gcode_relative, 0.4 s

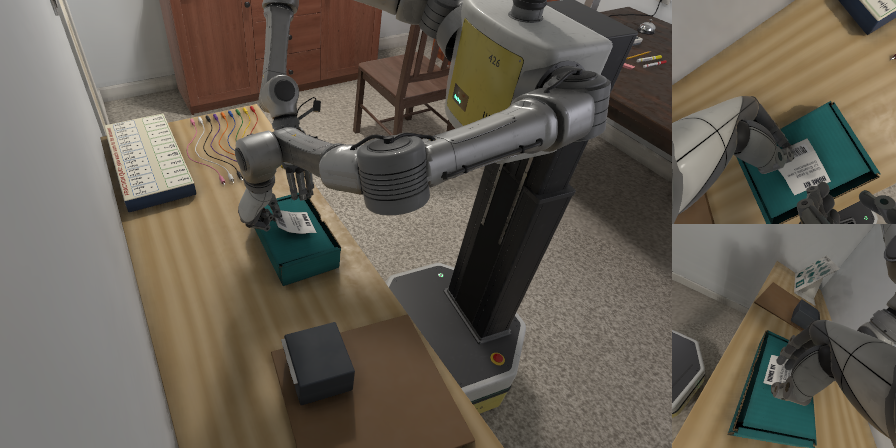R 505 -92 147, -6 4 -100, 10 99 3, 29, tips 15 28 134, 24 73 136, 7 73 135, -11 74 131. L 594 -41 121, -60 -19 -78, -78 -7 62, 0, tips 17 -42 133, 18 -54 135, 7 -48 68, -11 -47 60. Base. Camera 771 796 911, -27 -67 -69, -94 35 3

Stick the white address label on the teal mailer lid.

T1 G91 G1 X-1.9 Y37.3 Z-2.6 A-1.8 B1.1 C1.3 S29.7
T2 G91 G1 X7.8 Y1.4 Z-21.4 A-0.2 B1.9 C0.2 S0.0
T2 M100 (thumb) 0.0 0.0 0.1
